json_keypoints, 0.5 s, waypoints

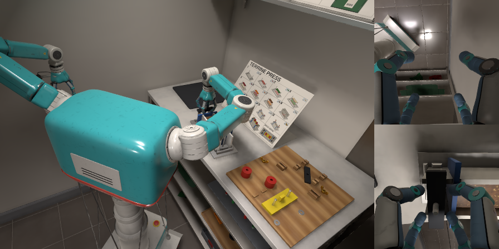R 552 -186 117, 3 0 -100, -100 3 -3, 50, tips 0 -33 123, 33 0 123, 0 31 123, -33 0 123. L 250 505 189, 0 0 -100, -7 100 0, 89, tips 0 51 123, 51 0 123, 0 -51 123, -51 0 123. Base. Camera -486 -428 831, 74 25 -62, 36 -93 6
{"right": {"points": [548.5, -185.6, 236.7, 586.9, -186.9, 117.7, 516.5, -184.6, 115.8], "thumb": [0.0, -32.7, 122.5], "index": [32.8, 0.0, 122.9], "middle": [0.0, 31.2, 122.6], "ring": [-33.0, 0.0, 122.7]}, "left": {"points": [250.7, 504.5, 308.9, 246.7, 559.4, 189.1, 254.3, 450.4, 188.8], "thumb": [0.0, 51.4, 123.0], "index": [50.7, 0.0, 123.3], "middle": [0.0, -51.3, 123.2], "ring": [-51.2, 0.0, 123.2]}, "base": [0.0, 0.0, 0.000]}

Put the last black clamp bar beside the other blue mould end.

{"right": {"points": [534.2, -233.0, 287.4, 574.0, -234.4, 168.4, 501.0, -232.0, 166.5], "thumb": [0.0, -32.8, 123.5], "index": [33.0, 0.0, 122.8], "middle": [0.0, 33.3, 122.5], "ring": [-33.2, 0.0, 122.6]}, "left": {"points": [250.7, 504.5, 309.0, 246.6, 559.6, 189.2, 254.3, 450.1, 188.8], "thumb": [0.0, 51.8, 122.9], "index": [51.8, 0.0, 123.2], "middle": [0.0, -51.7, 123.1], "ring": [-51.7, 0.0, 123.1]}, "base": [-0.1, 0.0, 0.000]}
